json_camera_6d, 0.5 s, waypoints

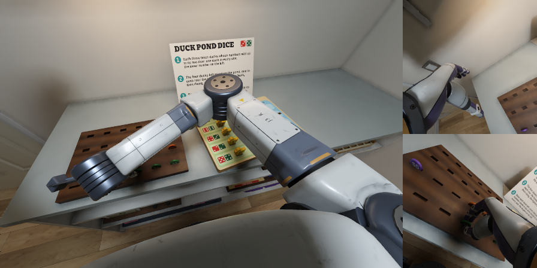R -233 124 471, 0 63 78, -26 -75 60, 14, tips 15 31 124, 24 59 126, 6 61 125, -10 40 66, -22 39 59. L -509 -245 282, 0 63 78, 25 75 -61, 96, tips 15 12 123, 21 -106 124, 4 -106 125, -13 -107 122, -28 -104 102. Base. Head -15 51. Camera 1283, 0 -63 -78
{"right": {"position": [-0.233, 0.124, 0.471], "rotation": [-0.965, 0.202, -0.166, -0.261, -0.753, 0.604], "gripper": 0.014, "thumb": [0.015, 0.031, 0.124], "index": [0.024, 0.059, 0.126], "middle": [0.006, 0.061, 0.125], "ring": [-0.010, 0.040, 0.066], "little": [-0.022, 0.039, 0.059]}, "left": {"position": [-0.509, -0.245, 0.282], "rotation": [0.968, -0.197, 0.158, 0.253, 0.754, -0.607], "gripper": 0.096, "thumb": [0.015, 0.012, 0.123], "index": [0.021, -0.106, 0.124], "middle": [0.004, -0.106, 0.125], "ring": [-0.013, -0.107, 0.122], "little": [-0.028, -0.104, 0.102]}, "base": [0.000, 0.000, 0.000], "head": [-0.255, 0.893]}

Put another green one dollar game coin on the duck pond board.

{"right": {"position": [-0.233, 0.126, 0.473], "rotation": [-0.965, 0.204, -0.167, -0.263, -0.752, 0.604], "gripper": 0.000, "thumb": [0.015, 0.036, 0.124], "index": [0.024, 0.051, 0.125], "middle": [0.006, 0.051, 0.125], "ring": [-0.010, 0.041, 0.066], "little": [-0.021, 0.039, 0.060]}, "left": {"position": [-0.508, -0.245, 0.281], "rotation": [0.968, -0.197, 0.158, 0.252, 0.754, -0.607], "gripper": 0.096, "thumb": [0.015, 0.012, 0.123], "index": [0.021, -0.106, 0.124], "middle": [0.004, -0.106, 0.125], "ring": [-0.013, -0.107, 0.122], "little": [-0.028, -0.104, 0.102]}, "base": [0.000, 0.000, 0.000], "head": [-0.255, 0.893]}
